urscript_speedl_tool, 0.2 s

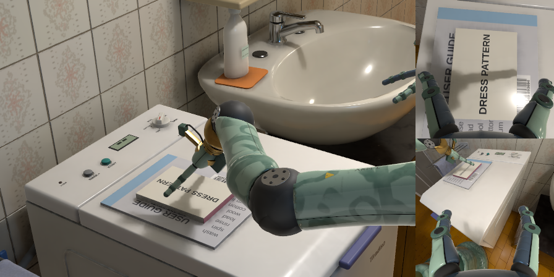R 307 551 1142, -88 47 -1, 4 10 99, 83, tips 0 -50 96, 0 49 97. L -68 654 1038, -48 81 33, 57 0 82, 83, tips 0 69 83, 0 -67 86. Camera 701, -2 49 87, 100 5 0

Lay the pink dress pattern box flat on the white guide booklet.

speedl(in_tool([0.000, 0.000, 0.000, 0.00, 0.00, 0.00]), a=5) # right
rq_move(0) # right
set_thumb([0.000, 0.000, 0.000]) # right
set_index([0.000, 0.000, 0.000]) # right
speedl(in_tool([0.009, -0.018, -0.181, 0.00, 0.00, 0.00]), a=5) # left
rq_move(0) # left
set_thumb([0.000, -0.006, 0.004]) # left
set_index([0.000, 0.000, 0.000]) # left
